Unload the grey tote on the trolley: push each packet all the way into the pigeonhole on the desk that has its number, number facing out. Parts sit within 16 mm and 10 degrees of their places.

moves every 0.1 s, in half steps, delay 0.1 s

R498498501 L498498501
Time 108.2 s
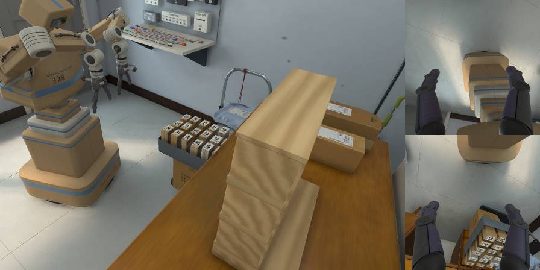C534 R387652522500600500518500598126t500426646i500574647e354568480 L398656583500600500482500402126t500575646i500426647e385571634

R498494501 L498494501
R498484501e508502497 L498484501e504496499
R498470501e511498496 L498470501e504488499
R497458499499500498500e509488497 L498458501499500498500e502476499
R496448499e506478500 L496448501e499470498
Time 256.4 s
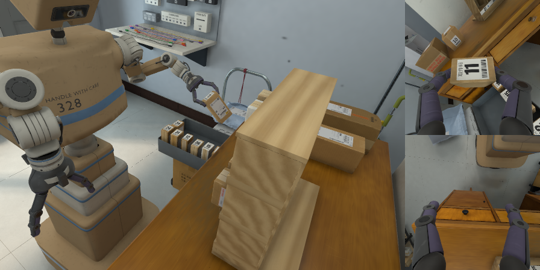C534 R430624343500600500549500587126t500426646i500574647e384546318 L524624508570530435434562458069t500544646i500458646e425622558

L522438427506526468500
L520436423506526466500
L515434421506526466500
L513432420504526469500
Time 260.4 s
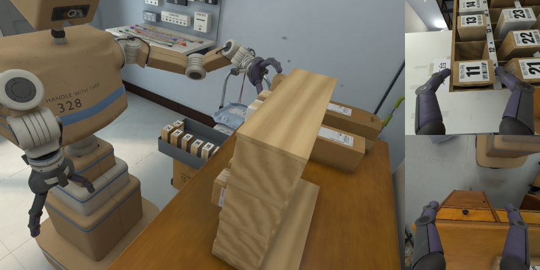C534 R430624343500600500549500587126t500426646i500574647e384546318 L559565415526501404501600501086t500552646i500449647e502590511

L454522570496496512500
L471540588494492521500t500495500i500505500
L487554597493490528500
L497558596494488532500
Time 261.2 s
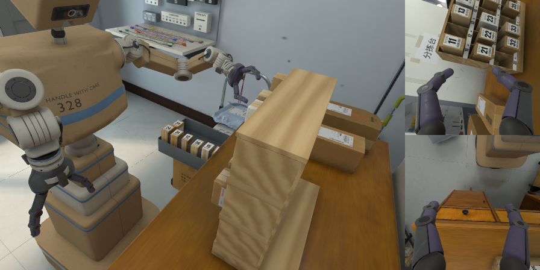C534 R430624343500600500549500587126t500426646i500574647e384546318 L553585450539505408468594492075t500546646i500455647e486606540

L497568592495484535500t500492500i500515499
L495568590495484535500t500498500i500504500
L490568590495482535500t500501500i500496500
L486568589497482535500
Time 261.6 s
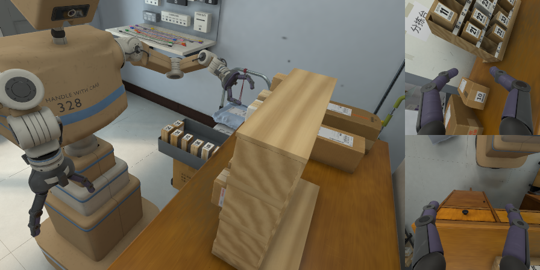C534 R430624343500600500549500587126t500426646i500574647e384546318 L552601471548514413445582482065t500543646i500461647e471610553

L480568589497482535500t500502500
L477568588498482532500
L472568586498480532500
L468568587498480530500
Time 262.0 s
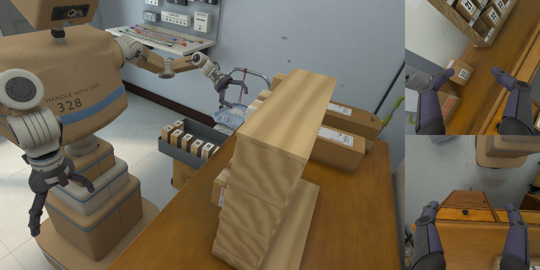C534 R430624343500600500549500587126t500426646i500574647e384546318 L549613486554523419432569475072t500545646i500456647e462612557

L464566586497478528500
L460564581499480528500
L456564581499480528500
L452564577498480526500
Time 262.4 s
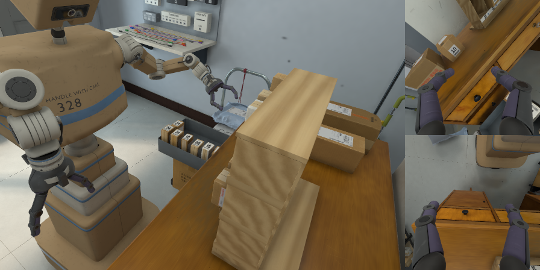C534 R430624343500600500549500587126t500426646i500574647e384546318 L542628504559533426424554463072t500545646i500456647e449616560

L446564577498478526500
L441562575498478524500
L437560570499478523500
L433560569498478524500
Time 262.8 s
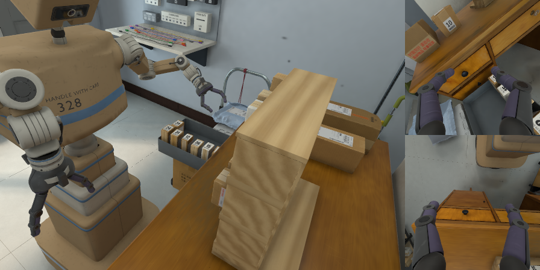C534 R430624343500600500549500587126t500426646i500574647e384546318 L531641520563542435423540451072t500545646i500456647e435618562

L430560568498478524500
L429558564497478522500
L424558562499476522500
L423556558499476522500
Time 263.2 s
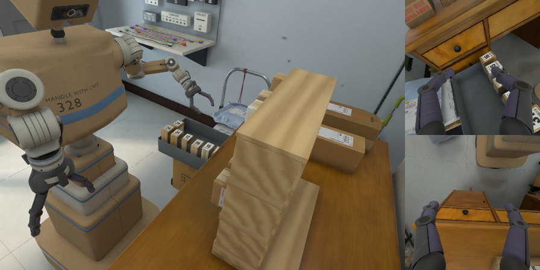C534 R430624343500600500549500587126t500426646i500574647e384546318 L517654534565551444426526438072t500545646i500456647e421619561

L420556557497476522500
L421554554497478522500
L417556554497478522500
L418554551497478522500
